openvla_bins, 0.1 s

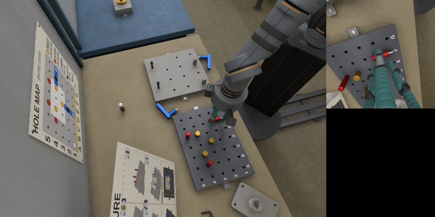R 208 36 749, 3 47 88, 77 -57 28, 36. Base. Camera 1606, -4 -47 -88

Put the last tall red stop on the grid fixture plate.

123 127 126 129 140 150 72 128 128 128
